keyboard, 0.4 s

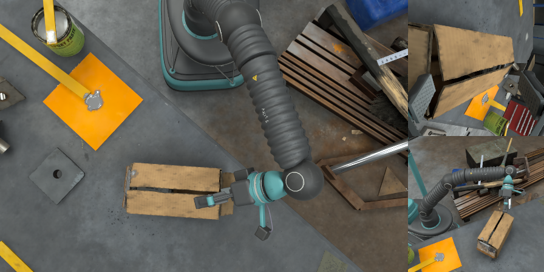R 12 819 -56, -76 62 -19, -60 -79 -15, 96. Camera 990, 0 99 11, 100 0 0

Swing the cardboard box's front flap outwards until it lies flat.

> a12 r12 w7
